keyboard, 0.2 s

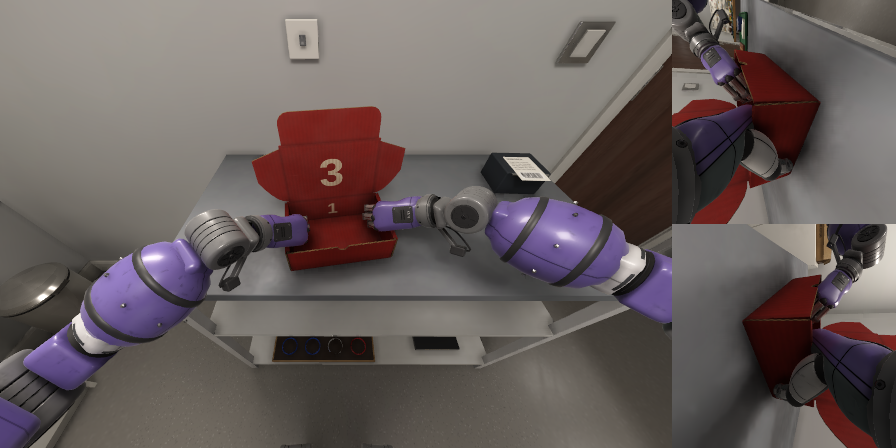R 110 414 394, -11 67 73, -99 1 -16, 8, tips 15 36 123, 20 59 124, 4 59 125, -13 58 122. L -113 421 352, -20 68 70, -98 -11 -17, 4, tips 13 -38 124, 21 -58 124, 4 -57 125, -12 -56 121. Base. Head 0 48. Camera 442, 0 74 67, 100 0 0

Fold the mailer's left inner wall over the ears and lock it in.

R> r1 z4 thumb 0 -4 0 index 0 4 0 middle 0 3 0 ring 0 5 0 L> x4 index 0 1 -1
